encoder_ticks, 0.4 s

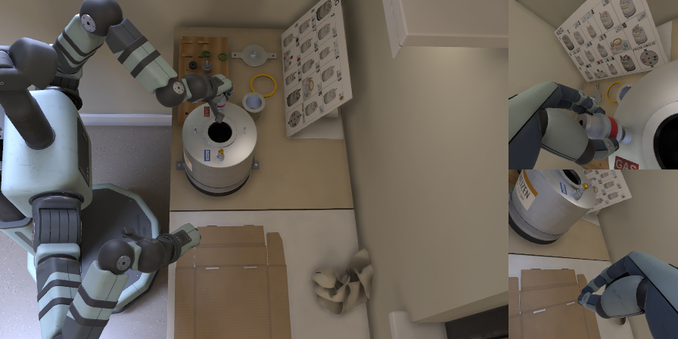R joints 159 78 67 133 78 -26 -60, 360 -265 1048, 0 0 -100, 83 56 0, 0, tips 13 37 104, 14 46 105, 5 37 57, -8 35 50. L joints 152 0 43 102 68 -25 33, 496 133 1035, -1 4 -100, -73 -69 -2, 26, tips 14 -17 104, 20 -56 105, 6 -56 105, -8 -36 47. Torso joints 655. Base. Camera 372 -599 2264, 14 38 -91, 99 -14 9
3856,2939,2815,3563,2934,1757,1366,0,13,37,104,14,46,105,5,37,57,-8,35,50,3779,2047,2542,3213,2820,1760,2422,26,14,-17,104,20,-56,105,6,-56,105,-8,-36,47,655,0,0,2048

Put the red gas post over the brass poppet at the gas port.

3856,2939,2815,3563,2934,1757,1366,0,13,39,103,14,44,104,5,37,57,-8,35,50,3768,2048,2541,3226,2814,1776,2438,12,15,-32,101,19,-49,103,5,-49,103,-8,-36,47,655,0,0,2048
